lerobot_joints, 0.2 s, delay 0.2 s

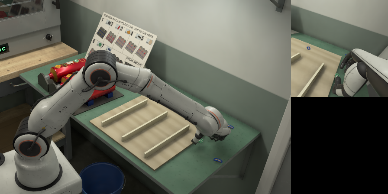R joints 34 34 88 42 58 -88, 697 -208 27, 5 34 -94, 99 13 10, 20, tips 24 38 155, 24 96 157, 8 62 105, -14 58 93, -31 55 84. Torso joints 467. Base. Camera -223 -925 949, 53 64 -55, 80 -60 7
{"j1.pos": 33.9, "j2.pos": 33.9, "j3.pos": 88.3, "j4.pos": 42.0, "j5.pos": 58.3, "j6.pos": -87.5, "grip.pos": 14, "thumb_x.pos": 24.0, "thumb_y.pos": 37.9, "thumb_z.pos": 154.8, "index_x.pos": 24.2, "index_y.pos": 95.9, "index_z.pos": 156.9, "middle_x.pos": 8.4, "middle_y.pos": 61.6, "middle_z.pos": 105.3, "ring_x.pos": -14.2, "ring_y.pos": 57.6, "ring_z.pos": 93.3, "little_x.pos": -30.6, "little_y.pos": 55.4, "little_z.pos": 84.4, "t1.pos": 466.6, "forward.pos": 0.0, "left.pos": 0.0, "turn_left.pos": 0.0}

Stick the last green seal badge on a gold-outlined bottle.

{"j1.pos": 33.8, "j2.pos": 35.5, "j3.pos": 90.0, "j4.pos": 45.7, "j5.pos": 55.8, "j6.pos": -91.0, "grip.pos": 14, "thumb_x.pos": 24.0, "thumb_y.pos": 38.2, "thumb_z.pos": 154.8, "index_x.pos": 23.8, "index_y.pos": 96.2, "index_z.pos": 156.7, "middle_x.pos": 8.3, "middle_y.pos": 61.6, "middle_z.pos": 105.5, "ring_x.pos": -14.3, "ring_y.pos": 57.5, "ring_z.pos": 93.4, "little_x.pos": -29.9, "little_y.pos": 55.4, "little_z.pos": 83.7, "t1.pos": 466.6, "forward.pos": -0.1, "left.pos": 0.1, "turn_left.pos": 0.0}
